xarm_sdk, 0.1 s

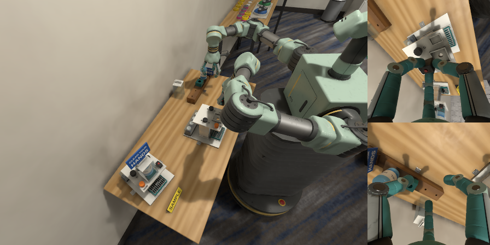R 453 -381 198, 0 0 -100, 30 95 0, 63, tips 0 -40 146, 35 20 146, -34 20 147. L 399 -75 248, 28 -9 -96, -90 32 -29, 17, tips 0 16 145, 15 -8 146, -14 -7 145. Base. Camera 494 548 884, 11 -60 -79, -99 -9 -7
right.set_servo_cartesian([452.5, -381.1, 197.5, -179.8, -0.1, 162.3])
right.set_gripper_position(378)
right.move_thumb(0.0, -39.7, 146.4)
right.move_index(34.6, 19.6, 146.4)
right.move_middle(-33.9, 19.6, 146.6)
left.set_servo_cartesian([398.7, -75.1, 248.5, -162.9, 0.4, -109.6])
left.set_gripper_position(99)
left.move_thumb(0.0, 16.4, 144.9)
left.move_index(14.7, -7.8, 145.5)
left.move_middle(-14.0, -7.3, 145.3)
base.move(0.0, 0.0, 0.0)

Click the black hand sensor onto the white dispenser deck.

right.set_servo_cartesian([452.7, -381.1, 197.5, -179.8, -0.1, 162.3])
right.set_gripper_position(379)
right.move_thumb(0.0, -40.0, 146.2)
right.move_index(34.7, 19.7, 146.4)
right.move_middle(-33.8, 20.4, 146.4)
left.set_servo_cartesian([380.1, -86.9, 198.2, -163.0, -0.1, -110.6])
left.set_gripper_position(12)
left.move_thumb(0.0, 6.6, 140.2)
left.move_index(-0.1, -1.6, 138.3)
left.move_middle(0.5, 0.2, 137.3)
